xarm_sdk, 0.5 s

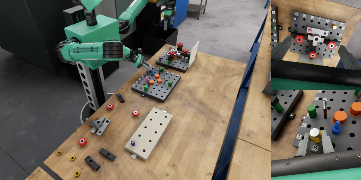R 421 180 63, 70 45 -56, 54 -84 0, 25. L 386 453 286, 0 -1 -100, -18 98 -1, 110. Base. Camera 1070 -684 824, -50 54 -67, 75 66 -4
right.set_servo_cartesian([420.5, 179.8, 63.5, -179.8, -56.0, 32.4])
right.set_gripper_position(191)
left.set_servo_cartesian([386.3, 453.3, 285.6, -179.7, -0.2, -169.7])
left.set_gripper_position(850)
base.move(0.0, 0.0, 0.0)

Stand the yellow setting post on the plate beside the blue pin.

right.set_servo_cartesian([419.7, 179.8, 55.1, -180.5, -56.1, 33.1])
right.set_gripper_position(0)
base.move(0.1, -0.2, 0.0)
